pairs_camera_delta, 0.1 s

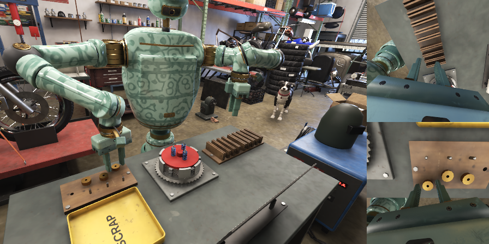R -229 143 616, -6 90 42, -65 29 -70, 38. L 199 -45 731, -6 89 44, 10 45 -89, 34. Base. Camera 1304, 6 -90 -43

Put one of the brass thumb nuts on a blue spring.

R: position x=+0 y=+6 z=+3 rotation rx=-0.2 ry=+0.0 rz=-0.1 | L: position x=+0 y=+0 z=+0 | base forward=+0 left=+0 turn_left=+0.0
